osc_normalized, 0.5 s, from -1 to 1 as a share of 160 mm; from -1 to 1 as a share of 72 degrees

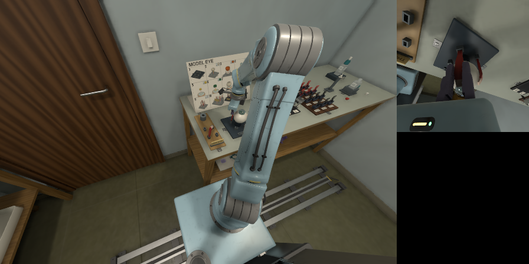R 468 -219 104, -1 -1 -100, 70 -71 1, 15. Base. Camera 11 158 601, 59 -22 -78, -35 -94 0

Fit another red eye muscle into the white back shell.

[-0.002, 0.000, -0.079, 0.000, 0.000, 0.000, 0.71, 0.000, 0.000, 0.000]
